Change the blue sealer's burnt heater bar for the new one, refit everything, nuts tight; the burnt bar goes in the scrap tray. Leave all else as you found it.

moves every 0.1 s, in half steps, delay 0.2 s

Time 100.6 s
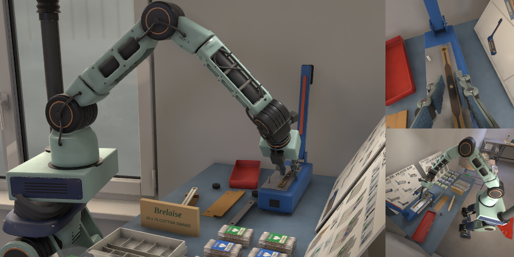C512 R568590547531568567591501458024e482484516

hold
hold
hold
R500498500
R500486500
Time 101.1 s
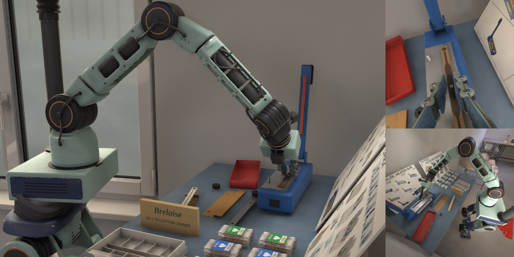C512 R568590547531568567591501458015e482484516

R500472500
R498464500
R496466503
R492472513500498500500
R486476530500494500500
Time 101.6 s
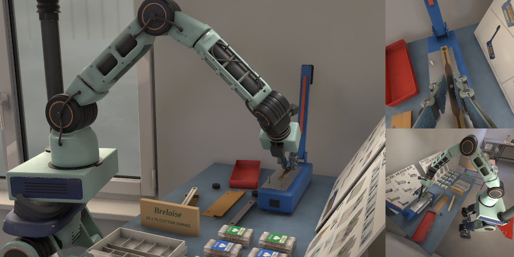C512 R567584547531568566590501457015e480481517

R473486556500492500500
R462496576500490500500
R453500589500488500500
R452500593500486500500
R450500595500484500500
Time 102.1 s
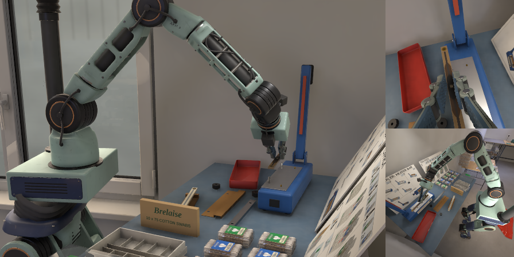C512 R560580561527568568593500464015e475476521

R450500593500486500500
R450504595502486500500
R453514587502486500500
R464540565500490500500
R479558541500494500500
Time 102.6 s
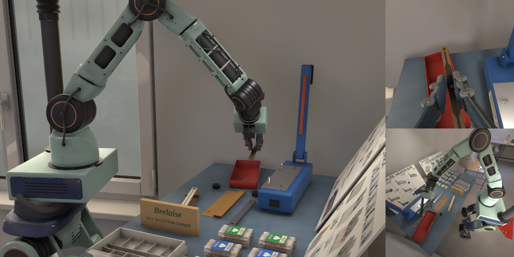C512 R546581587518568571597500476015e472471529

R490558519e533528506
R497548506
R500526500
hold
hold
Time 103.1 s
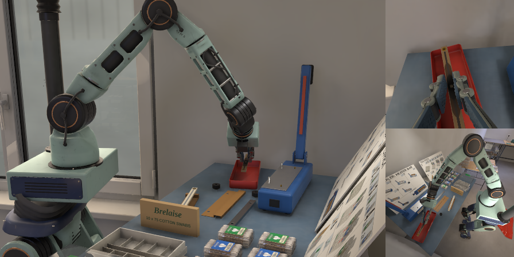C512 R542594595514568572598500480015e478477532

hold
R501514504
R501528508
R501536506
R500538500
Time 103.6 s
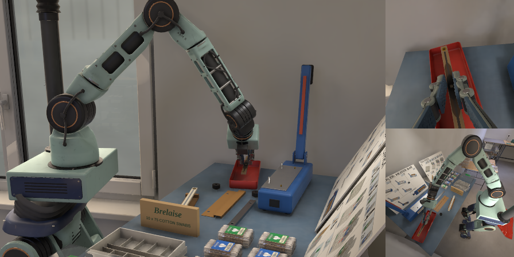C512 R542596595515568572598500480015e479478532

R500532500
R500524500
R500516500
R500514500
hold
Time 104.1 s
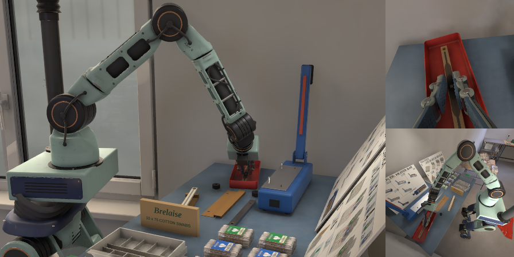C512 R542605595515568572598500480015e484484531

hold
R500502500
R500500500500500500510
R500498500500500500509
hold
hold
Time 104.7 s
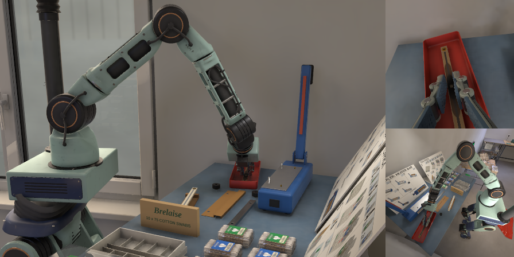C512 R542605595515568572598500480017e485485530

R500496500
R500476500
R498454500
R498432500
R497418496500500500510
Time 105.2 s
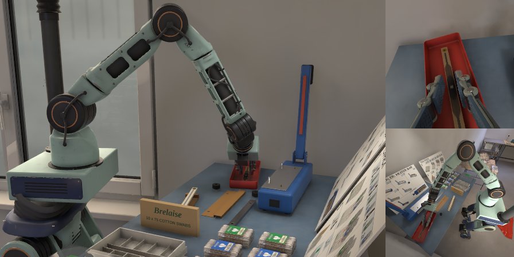C512 R542603595515567572598500480024e484483531

R488416485
R476426469
R456454445498500500500
R442480425
R434496414498500502500
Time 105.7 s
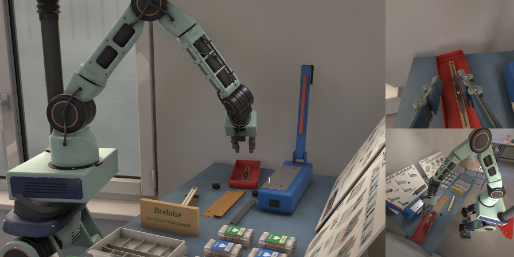C512 R540583592515568572598499480034e470470532

R432502412
R432504414
R432502414498500502500
R432502414
R430502414
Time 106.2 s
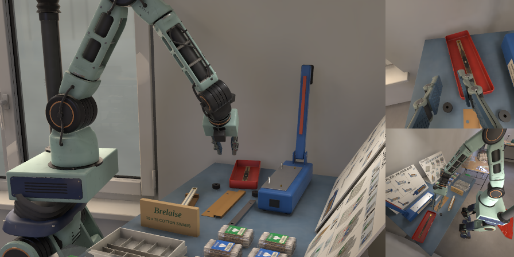C512 R522580570516569571598499479034e457462525

R432504412498500502500
R432504414496500503500
R434506416
R436514416
R449538434498498502500
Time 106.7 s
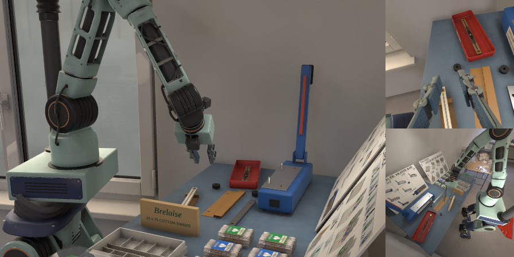C512 R504580547516570570597500478034e447459520

R466562458
R485564480
R495550493498500500500
R498526498
hold
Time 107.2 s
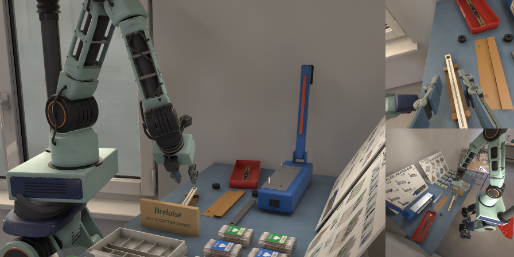C512 R492591532516570570598500478034e452463511

hold
R505516507500500500490
R506530515
R506532513
R503524508
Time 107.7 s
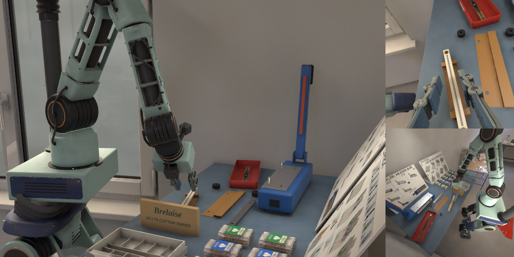C512 R492595532516571569598499478031e455465509

R500522502
R500520500
R500512500
hold
hold
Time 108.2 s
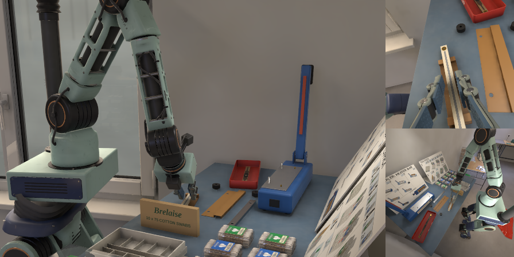C512 R493602534516570569598500478024e460470505

R500500500500500502483
hold
hold
hold
hold
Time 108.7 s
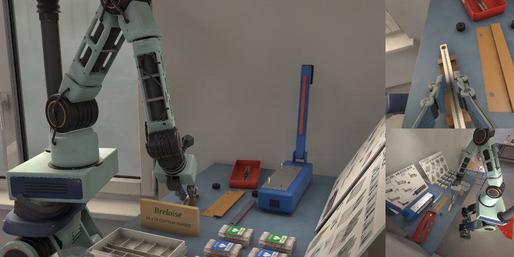C512 R493603534515571569598500478016e461470505

hold
R500496500
R500480500
R500460500
R500438500
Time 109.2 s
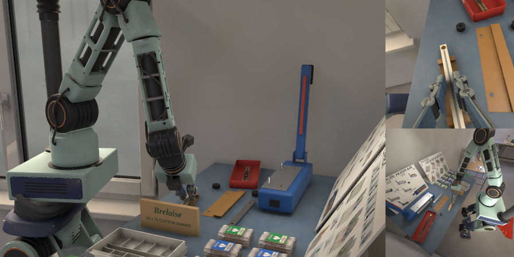C512 R493602534515571569598500478015e461470505

R502426500
R517426504500500500500
R537434507500502500500
R566458509502506500500
R588482510502508500500
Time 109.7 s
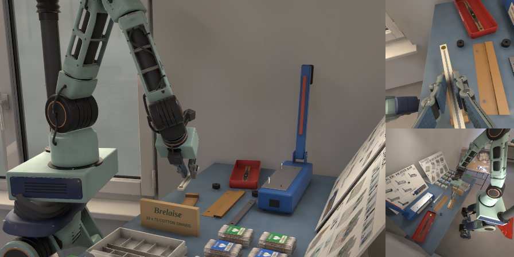C512 R496584534516571568597500477015e448460515

R598494511502508500500
R598498511500510498500
R598498511500510498500
R598500511500510498500
R600500511500510498500
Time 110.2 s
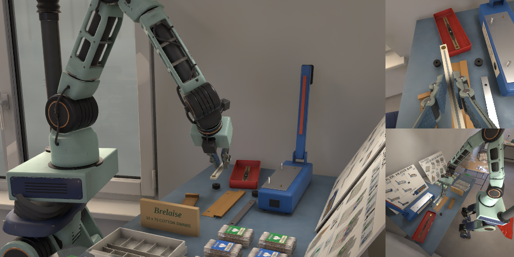C512 R520580538520571567596501471015e454462517

R598500511500510498500
R598500511500510498500
R598500511500512500500
R596500509500510500500
R588500508500510498500
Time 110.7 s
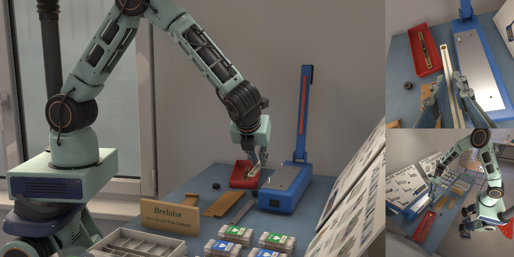C512 R547580541525571566593501464015e467470517

R565500505
R545500502500506498500
R522500501
hold
hold
